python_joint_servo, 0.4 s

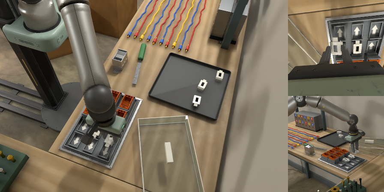R joints 25 56 -23 71 25 56 38, 560 -398 75, 5 0 -100, -100 1 -5, 29. Torso joints 574. Base. Camera 774 -690 814, -19 54 -82, 94 35 2
arm.servo_j([0.439, 0.969, -0.401, 1.239, 0.431, 0.979, 0.669])
arm.gripper.move(0.029)
torso.move(0.574)
base.move(0.000, 0.000, 0.000)

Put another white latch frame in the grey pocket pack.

arm.servo_j([0.492, 1.003, -0.398, 1.194, 0.425, 0.999, 0.625])
arm.gripper.move(0.023)
